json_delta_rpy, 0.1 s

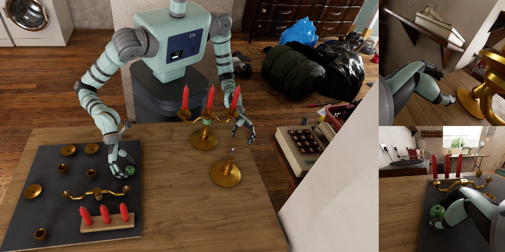R 373 -444 30, 60 38 -71, 53 -85 0, 39, tips 13 13 105, 17 66 106, 3 65 106. L 515 -3 66, 45 -84 -30, -88 -47 0, 52, tips 13 -7 105, 18 -72 105, 4 -72 105. Base. Camera 884 -623 790, -53 47 -71, 61 79 7

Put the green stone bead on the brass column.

{"right": {"grip": 0.38, "thumb": {"thumb_x": 0.0, "thumb_y": 1.2, "thumb_z": 0.0}, "index": {"index_x": 0.0, "index_y": -2.1, "index_z": 0.0}, "middle": {"middle_x": 0.0, "middle_y": -1.2, "middle_z": 0.0}}, "left": {"position": {"x": -0.2, "y": 0.1, "z": 0.3}}}
